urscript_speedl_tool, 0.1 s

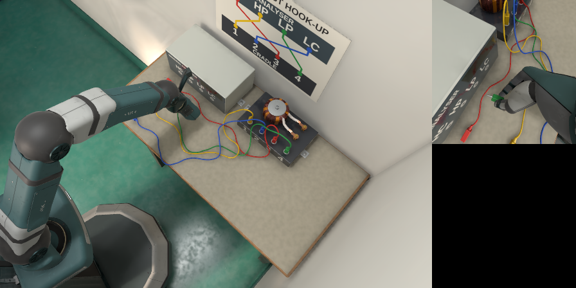R -115 1031 532, -21 73 65, 59 63 -51, 2, tips 15 34 125, 16 58 126, 7 44 65. Camera 1087, -1 94 35, 100 2 0

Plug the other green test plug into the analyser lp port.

speedl(in_tool([0.017, 0.003, 0.004, -0.04, 0.09, 0.05]), a=5)
rq_move(255)
set_thumb([0.000, 0.000, 0.000])
set_index([0.000, 0.000, 0.000])
set_middle([0.000, 0.000, 0.000])
